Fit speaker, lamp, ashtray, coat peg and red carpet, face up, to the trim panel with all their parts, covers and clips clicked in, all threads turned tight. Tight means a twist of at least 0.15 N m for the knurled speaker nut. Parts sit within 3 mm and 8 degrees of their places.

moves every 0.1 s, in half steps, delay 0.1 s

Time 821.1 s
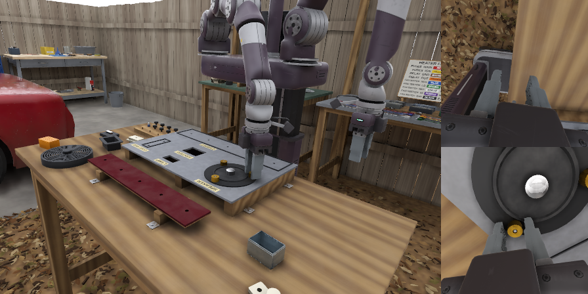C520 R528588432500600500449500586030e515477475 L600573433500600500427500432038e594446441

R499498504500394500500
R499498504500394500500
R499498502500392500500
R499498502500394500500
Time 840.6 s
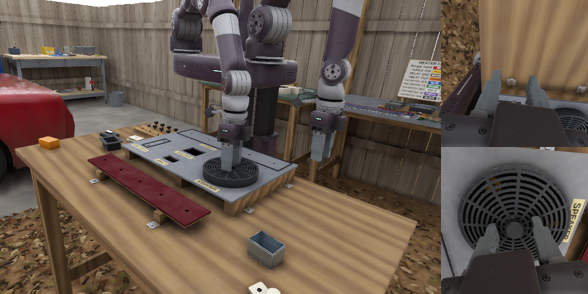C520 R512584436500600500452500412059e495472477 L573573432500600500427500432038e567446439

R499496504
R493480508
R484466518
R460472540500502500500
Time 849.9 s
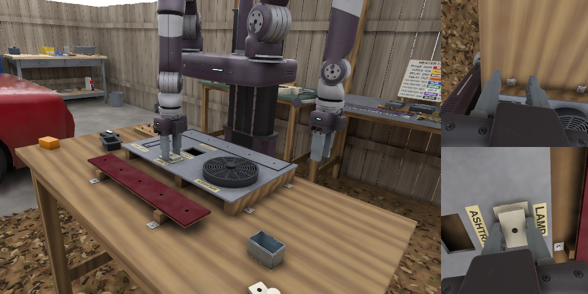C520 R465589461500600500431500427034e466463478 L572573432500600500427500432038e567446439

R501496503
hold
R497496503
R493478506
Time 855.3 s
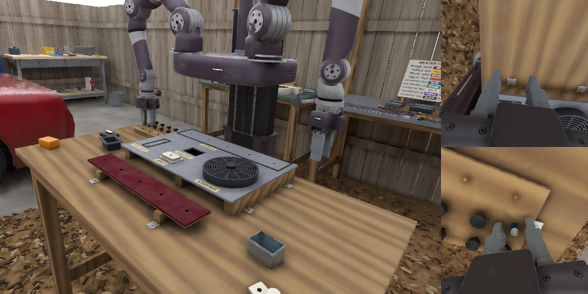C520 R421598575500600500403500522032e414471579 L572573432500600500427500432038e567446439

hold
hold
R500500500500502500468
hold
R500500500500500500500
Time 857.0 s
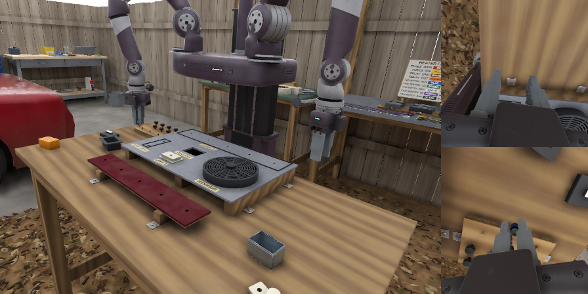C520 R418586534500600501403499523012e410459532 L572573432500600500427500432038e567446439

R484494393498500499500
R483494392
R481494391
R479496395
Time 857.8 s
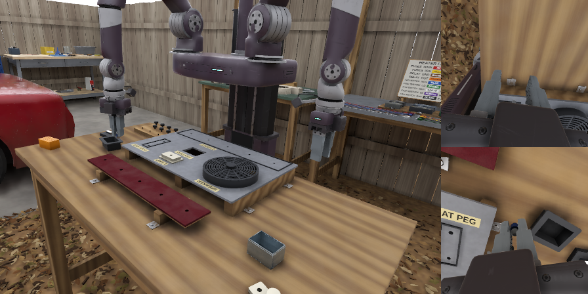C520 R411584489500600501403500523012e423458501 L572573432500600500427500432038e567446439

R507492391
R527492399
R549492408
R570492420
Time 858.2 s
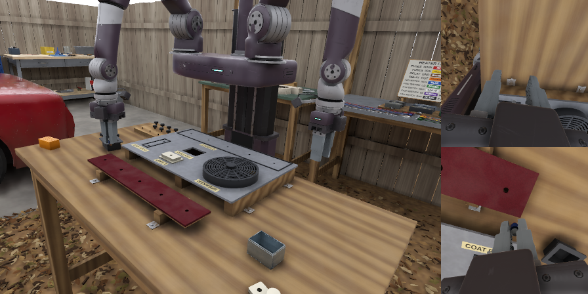C520 R415582470500600501403500523012e428460493 L572573432500600500427500432038e567446439

R585494437
R597494450
R603492461
R605492475
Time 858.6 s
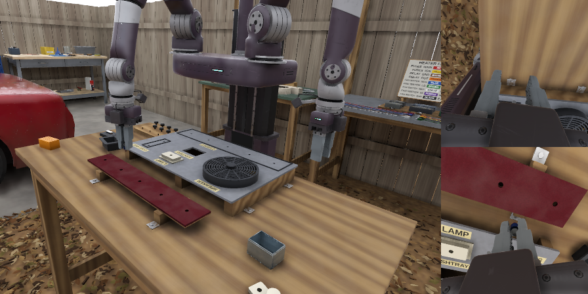C520 R436581456499600500403499523012e445460483 L573573432500600500427500432038e567446439

R607492491
R605494512
R600494529
R580500536
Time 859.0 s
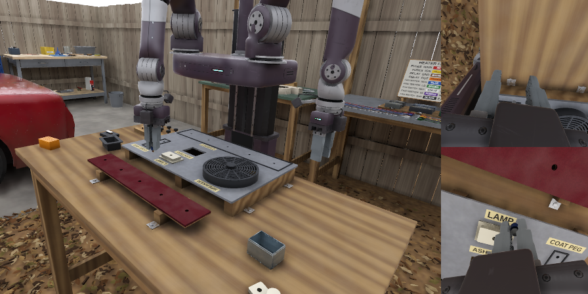C520 R458580457499600500403499523012e460457481 L573573432500600500427500432038e567446439

R553512530
R529514518
R512508509
hold
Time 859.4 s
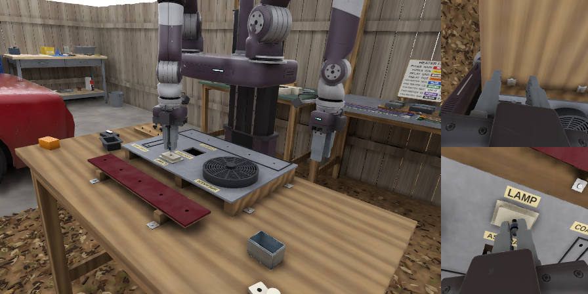C520 R466582461500600500403500523012e466458481 L573573432500600500427500432038e567446439

R499500502
hold
R499504502
R497510501
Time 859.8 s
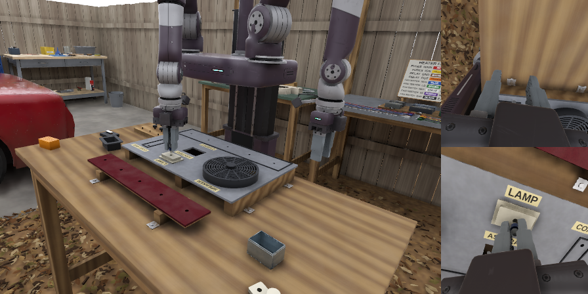C520 R466582461500600500403500523012e465458481 L573573432500600500427500432038e567446439

R497516501
R499516502
R499516502
R499516502
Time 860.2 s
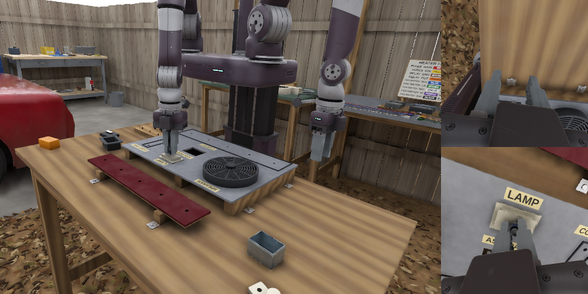C520 R465586461500600500403500523012e465461480 L573573432500600500427500432038e567446439

R500516500
R500518500
R498520499500500500500
hold
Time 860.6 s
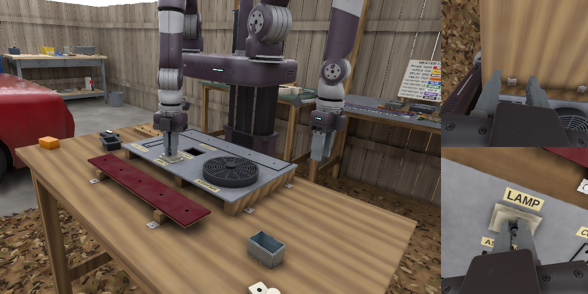C520 R465587461500600500403500523012e465462480 L573573432500600500427500432038e567446439

hold
hold
hold
R500512500
R500506500
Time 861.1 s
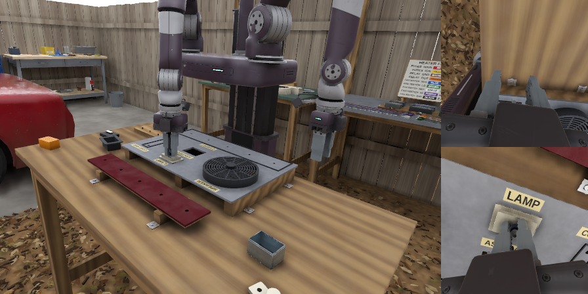C520 R465587461500600500403500523012e465462480 L573573432500600500427500432038e567446439

R500502500
R500498500
R500496500
hold
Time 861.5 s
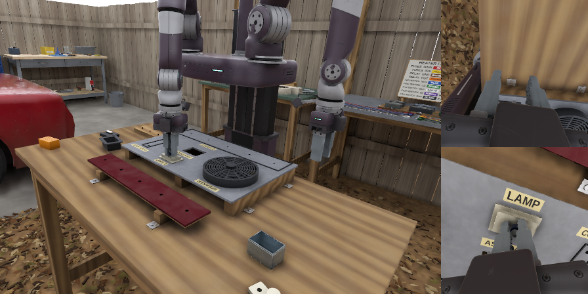C520 R465587461500600500403500523012e466462480 L573573432500600500427500432038e567446439

hold
R500496500500500500540
R500496500500500500540
R499496502500500500540
hold
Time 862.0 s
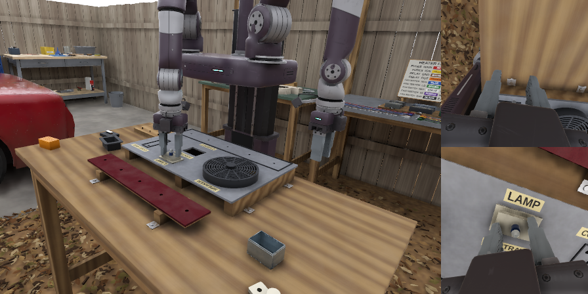C520 R465586460500600500403500523053e466462480 L573573432500600500427500432038e567446439

hold
R499500502
R499488502
R497464503
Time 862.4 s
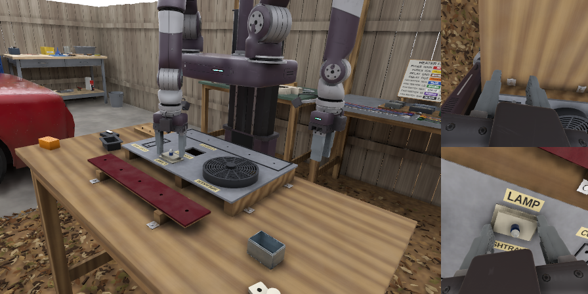C520 R465586461500600500403500523063e466461480 L573573432500600500427500432038e567446439

R477450510500494500500
R445450524500484500500
R418464534500474500500
R402486541500470500500
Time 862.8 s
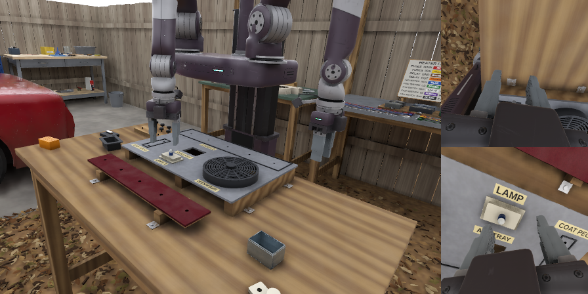C520 R455576464500600500401500513063e458452485 L573573432500600500427500432038e567446439

R395504542502468501500
R393510542502468501500
R392512543500468500500
R394512544499468502500
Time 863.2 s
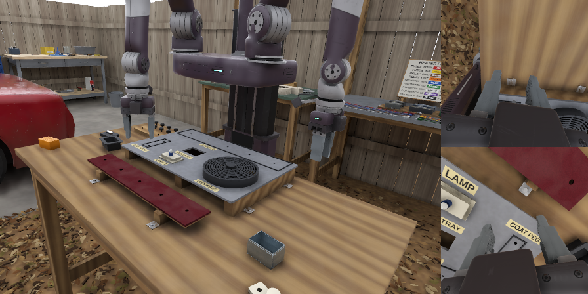C520 R433577472501600500401501489063e440453490 L572573432500600500427500432038e567446439

R394512544501468503500
R391512543501468503500
R392514545501468503500
R392514543499468502500
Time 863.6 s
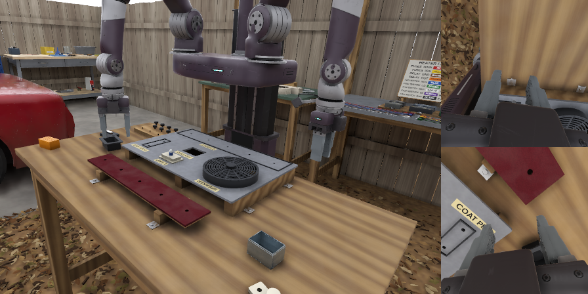C520 R411580481500600500406500467063e425456497 L572573432500600500427500432038e567446439

R392512543500466500500
R392512543501468503500
R392512545501468503500
R394512544501468503500
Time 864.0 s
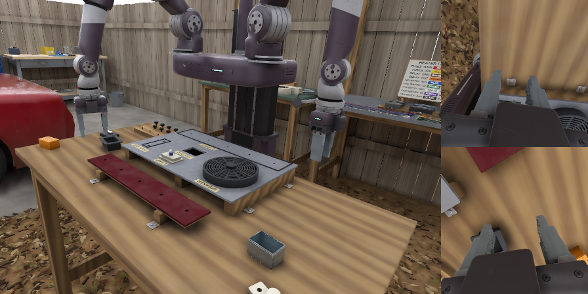C520 R389583489501600500416500445063e411462506 L572573432500600500427500432038e567446439

R392512543499468502500
R392514543499468502500
R392514543501468503500
R394512544501468503500
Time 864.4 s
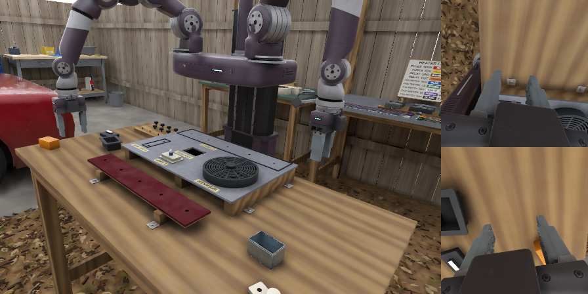C520 R366585497501600500431500427063e401471515 L572573432500600500427500432038e567446439

R397512543501468503500
R400514540499468502500
R415520535499474502500
R440524526501482503500
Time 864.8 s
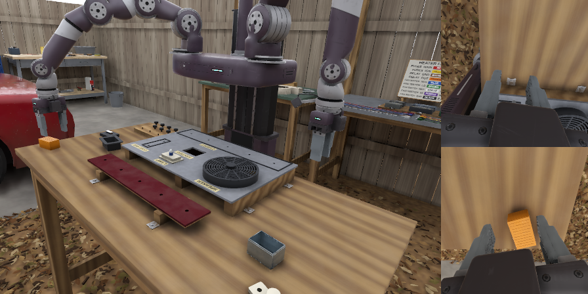C520 R346589505501600499449500414063e394485522 L572573432500600500427500432038e567446439

R468520515501490503500
hold
R499502502
hold
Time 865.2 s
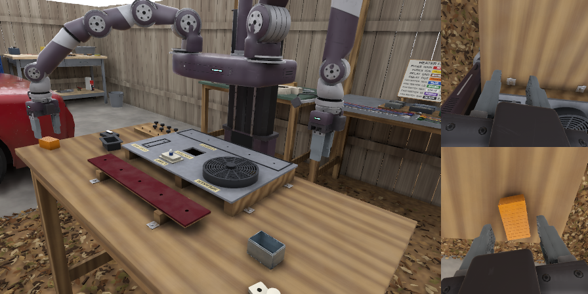C520 R341591507500600500453500412063e393490524 L572573432500600500427500432038e567446439

hold
R501508498
R501516498500498500500
R501520498
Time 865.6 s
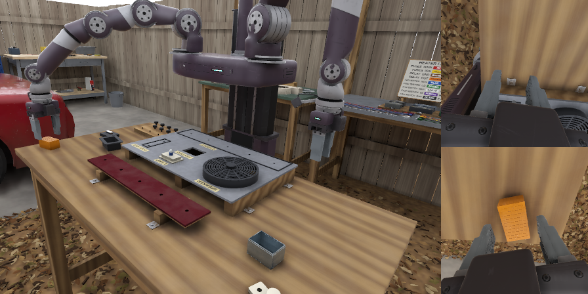C520 R341593507500600500453500412063e393493523 L572573432500600500427500432038e567446439

R500520500
R502520501
R502518501
R502510501
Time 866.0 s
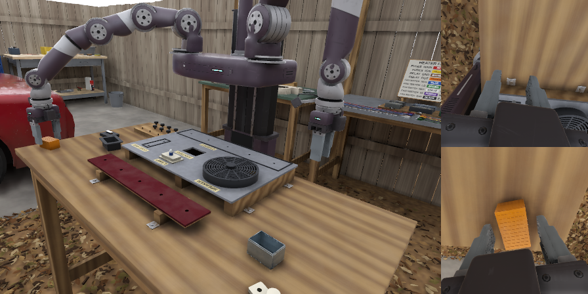C520 R341598506500600500453500411063e394498523 L572573432500600500427500432038e567446439

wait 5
R501498503
hold
hold
hold
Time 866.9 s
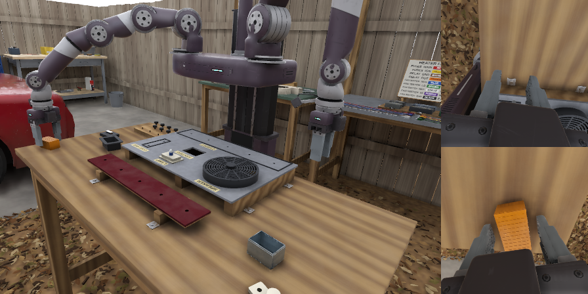C520 R341598506500600500453500411063e394498523 L572573432500600500427500432038e567446439

R501498503500500500460
R501498503500500500460
R502498501500500500460
R502498501500500500490
R509490499500500500490
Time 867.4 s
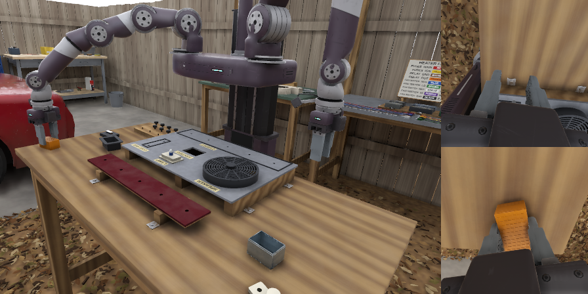C520 R341598507500600500453500411038e394498523 L572573432500600500427500432038e567446439

R524476494500502500490
R547468484
R573468473500504500500
R592470468500506500500
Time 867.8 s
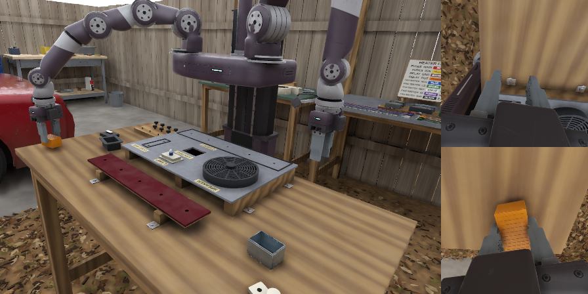C520 R348594504499600500452500412038e395485520 L572573432500600500427500432038e567446439

R600472464499506497500
R600476464499506497500
R600478464501506498500
R600478464501506498500
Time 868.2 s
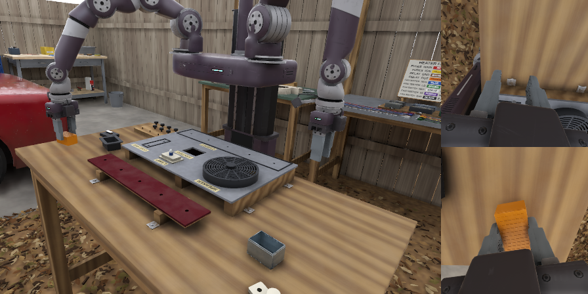C520 R368589497499600500448499414038e403471513 L572573432500600500427500432038e567446439

R600478464499506497500
R600478464499506497500
R600478464499506497500
R600478464501506498500
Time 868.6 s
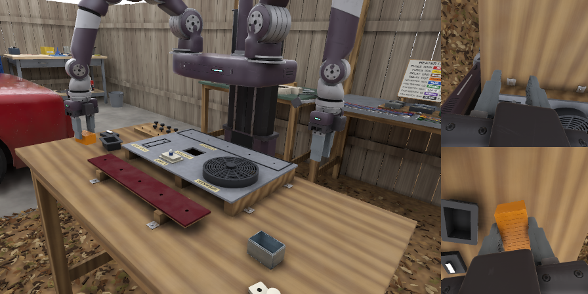C520 R389584489499600500445500417038e413462505 L572573432500600500427500432038e567446439

R600478464501508498500
R600478464
R600478464498506499500
R600478464499506497500
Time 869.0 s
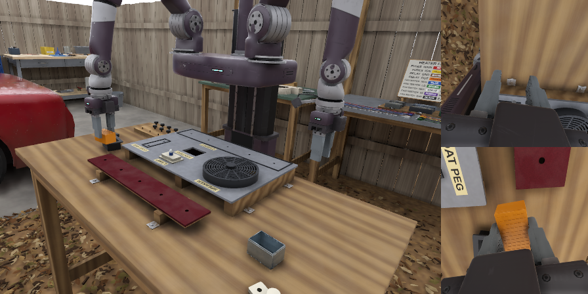C520 R408580482499600500441500419038e423457499 L572573432500600500427500432038e567446439

R598478464499506497500
R598480464499506497500
R598480464501506498500
R599478466501506498500
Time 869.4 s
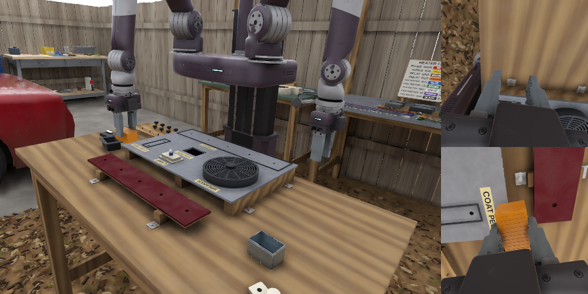C520 R431575474499600500437499422038e442450491 L573573432500600500427500432038e567446439

R600478464499506497500
R598482464499508497500
R599488462
R591504467501506498500
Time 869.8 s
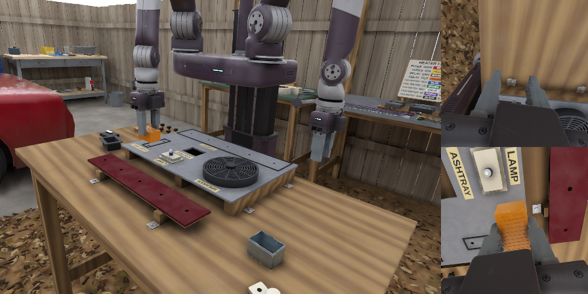C520 R452571466499600500433499425038e458448487 L573573432500600500427500432038e567446439

R575528474
R550540483498504499500
R523542492
R505532498
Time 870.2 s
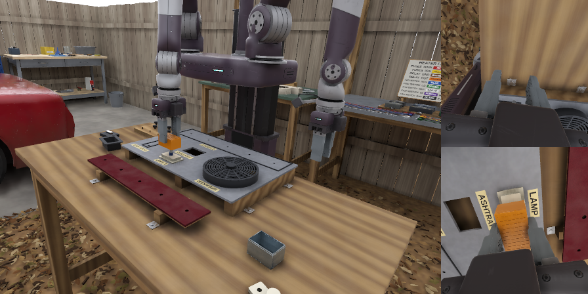C520 R465576461499600501431500427038e466452483 L573573432500600500427500432038e567446439

R499516502
hold
hold
R499502502
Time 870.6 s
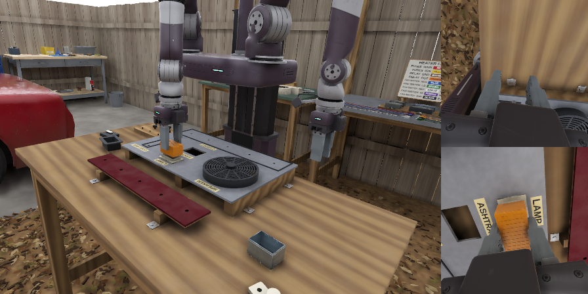C520 R466581461499600500431500427038e466456482 L572573432500600500427500432038e567446439

R497508501
R497510501
R499510502
R499506502
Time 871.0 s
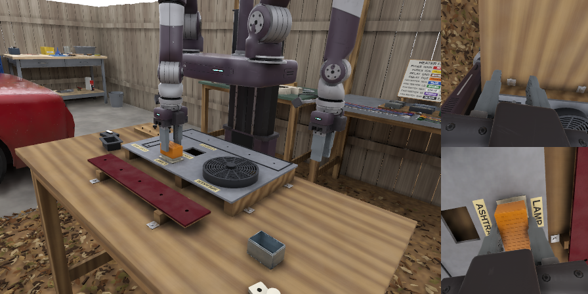C520 R466582461499600500431499427038e466458481 L573573432500600500427500432038e567446439

hold
hold
R499500504
R499496504
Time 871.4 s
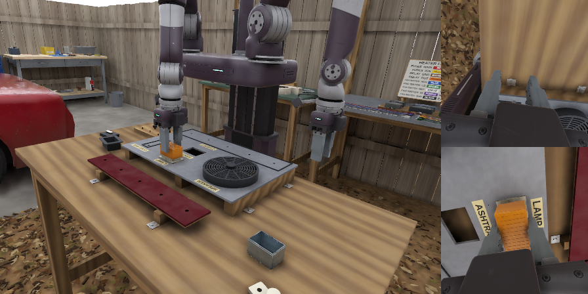C520 R466582461499600500431500427038e466458481 L573573432500600500427500432038e567446439

R499500504
R499504502
hold
hold
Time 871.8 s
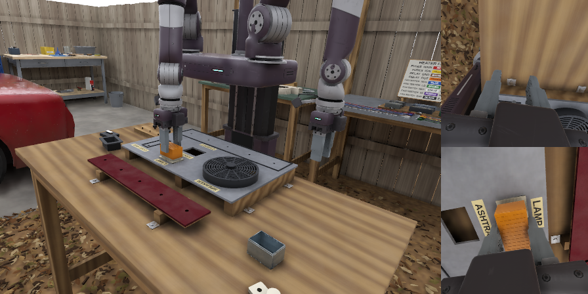C520 R465583461499600500431500427038e466459481 L573573432500600500427500432038e567446439

hold
hold
hold
R499500504
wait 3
R499506502
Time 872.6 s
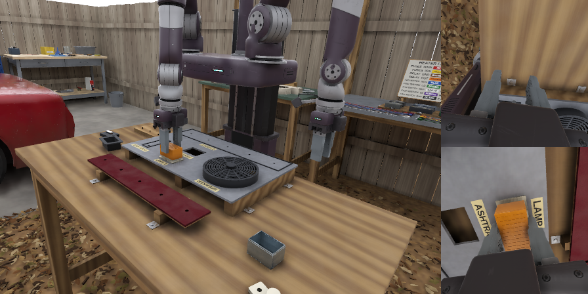C520 R465583461499600500431499427038e466459481 L573573432500600500427500432038e567446439

R499516502
R499520502
R499522502
R499524502
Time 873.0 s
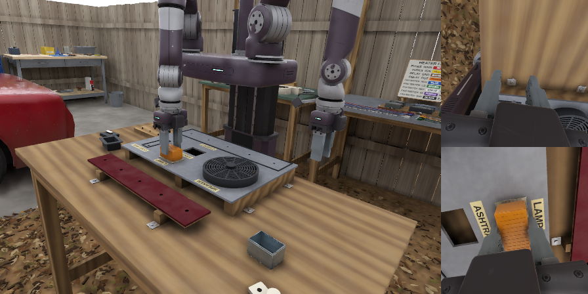C520 R465585461499600500431499427039e465460480 L573573432500600500427500432038e567446439

Re499520504
hold
hold
hold
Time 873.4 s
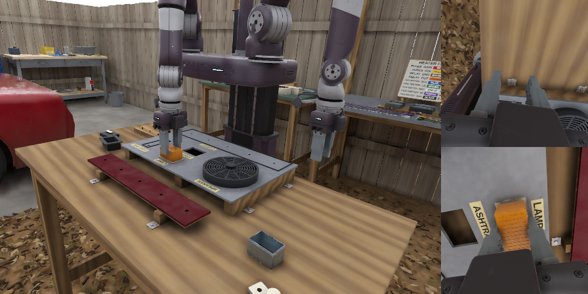C520 R465585461500600500431499427038e466460480 L573573432500600500427500432038e567446439

R499514504500498500500
R499508504
R499502502
R499496502
hold
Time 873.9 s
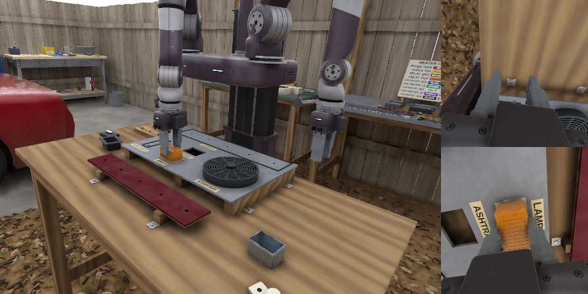C520 R465585461500600500431500427038e466460481 L573573432500600500427500432038e567446439

hold
R499496502500500500540
R499496502500500500540
R499496502500498500540
R499498504500498500516
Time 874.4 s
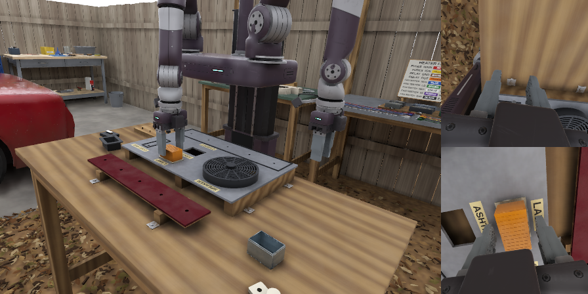C520 R465584461500600500431500427082e466460481 L573573432500600500427500432038e567446439

hold
hold
R499498504
R487492512500502500500
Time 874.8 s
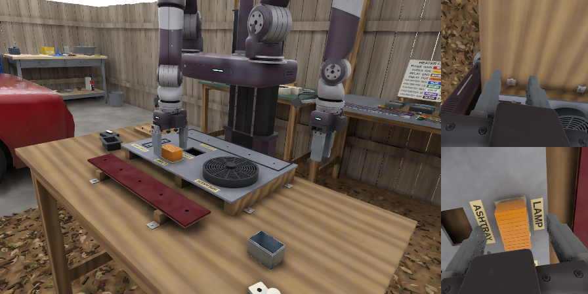C520 R465584461500600500432500427090e465460481 L573573432500600500427500432038e567446439

R471484525
R448488544500504500500
R428494557500506500500
R418500566500508500500e432494531 Le501500496
